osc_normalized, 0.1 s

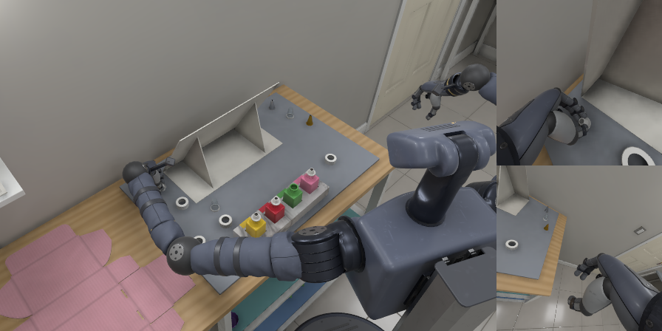R 489 -350 1112, 0 0 -100, 100 9 0, 41, tips 15 19 124, 24 75 126, 6 75 126, -10 40 66, -21 39 59. L 626 516 900, 0 -23 -97, -100 1 -1, 9, tips 15 -31 124, 24 -55 125, 7 -56 125, -10 -40 65, -22 -39 59. Base. Camera -324 512 1985, 64 -21 -74, -31 -95 1

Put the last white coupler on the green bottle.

[0.000, 0.000, 0.000, 0.000, 0.000, 0.000, 0.14, 0.000, 0.000, 0.000, 0.000, 0.000, 0.000, 0.000, 0.000, 0.000, 0.000, 0.000, 0.000, 0.000, 0.000, 0.000, 0.000, 0.000, 0.000, 0.000, 0.000, 0.000, 1.00, 0.001, -0.008, 0.000, -0.007, 0.003, 0.003, 0.000, 0.000, 0.000, 0.000, 0.000, 0.000, 0.000, 0.000, 0.000, 0.000, 0.000, 0.000]
